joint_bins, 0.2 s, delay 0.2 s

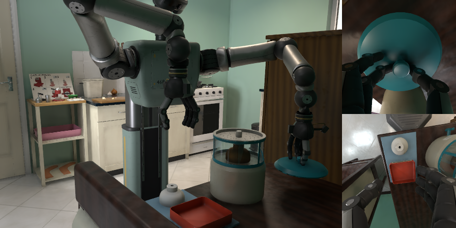R joints 132 35 -115 129 -69 26 92, 408 -145 1052, 0 0 -100, 0 100 0, 64, tips 0 -42 145, 23 40 146, 0 40 146, -23 40 146. L joints 109 49 -127 99 -66 9 -76, 528 336 883, 0 0 -100, 83 -56 0, 24, tips 0 26 146, 23 -37 146, 0 -16 146, -23 -37 146. Torso joints 727. Base. Camera 1180 -646 1252, -84 51 -18, 52 85 0

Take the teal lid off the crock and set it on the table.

128 128 128 128 128 128 128 131 128 128 128 128 128 128 128 128 128 128 128 128 121 126 127 123 134 126 126 20 128 126 127 128 128 128 128 128 128 128 128 128 128 128 128 128
